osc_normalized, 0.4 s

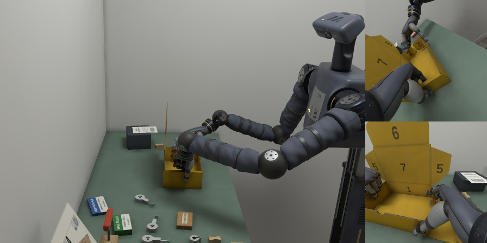R 583 -159 909, 21 64 -74, 98 -11 19, 96, tips 15 -10 124, 21 100 126, 9 107 125, -16 103 120, -28 98 106. L 601 57 898, 4 1 -100, -1 100 1, 1, tips 15 -33 124, 17 -54 122, 7 -45 63, -10 -42 57, -22 -41 52. Base. Camera 679 1526 1678, -4 -94 -35, -100 2 4

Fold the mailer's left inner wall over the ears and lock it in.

[0.000, 0.000, 0.000, 0.000, 0.000, 0.000, -0.99, 0.000, 0.000, 0.000, 0.000, 0.000, 0.000, 0.000, 0.000, 0.000, 0.000, 0.000, 0.000, 0.000, 0.000, 0.000, 0.000, 0.000, 0.000, 0.000, 0.000, 0.000, 1.00, 0.012, -0.078, -0.044, 0.008, 0.045, -0.034, 0.000, -0.004, -0.017, -0.001, -0.006, -0.011, -0.001, -0.007, -0.011, 0.000, 0.000, 0.000]
